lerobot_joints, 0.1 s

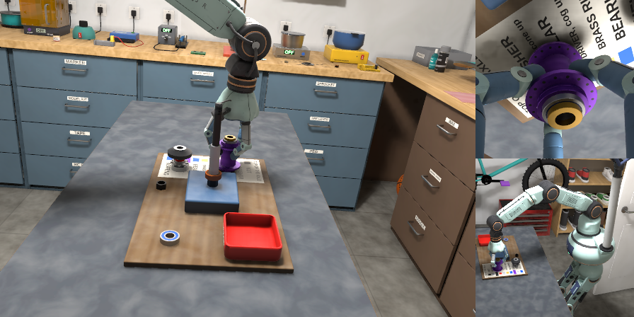R joints -19 54 62 4 61 -109, 587 234 915, -7 8 -99, -59 80 10, 29, tips 0 -18 143, 20 10 143, -25 12 143. Torso joints 304. Base. Camera 606 -622 1271, 0 92 -40, 99 4 9
{"j1.pos": -19.2, "j2.pos": 53.6, "j3.pos": 62.3, "j4.pos": 4.0, "j5.pos": 61.1, "j6.pos": -109.0, "grip.pos": 21, "thumb_x.pos": 0.0, "thumb_y.pos": -17.5, "thumb_z.pos": 142.5, "index_x.pos": 20.5, "index_y.pos": 10.2, "index_z.pos": 143.2, "middle_x.pos": -24.8, "middle_y.pos": 11.7, "middle_z.pos": 143.3, "t1.pos": 304.1, "forward.pos": 0.0, "left.pos": 0.0, "turn_left.pos": 0.0}

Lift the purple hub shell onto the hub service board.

{"j1.pos": -19.2, "j2.pos": 53.8, "j3.pos": 62.0, "j4.pos": 4.1, "j5.pos": 61.3, "j6.pos": -108.7, "grip.pos": 24, "thumb_x.pos": 0.0, "thumb_y.pos": -21.5, "thumb_z.pos": 142.5, "index_x.pos": 23.5, "index_y.pos": 12.2, "index_z.pos": 143.6, "middle_x.pos": -27.4, "middle_y.pos": 13.2, "middle_z.pos": 143.8, "t1.pos": 304.0, "forward.pos": 0.0, "left.pos": 0.0, "turn_left.pos": 0.0}
